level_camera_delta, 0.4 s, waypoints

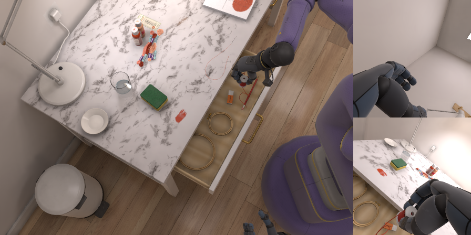R 158 1066 521, 1 99 -10, -90 6 44, 12, tips 19 21 106, 26 48 107, 7 49 107. L 158 1033 43, -46 -38 80, 71 38 59, 45, tips 16 -10 106, 26 -70 107, 7 -70 107. Camera 1976, -7 94 34, 100 7 0

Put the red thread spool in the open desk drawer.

R536631594512508502489t499522493i500484492m500490495 L500500500500500500501t500500500i500500500m500500500
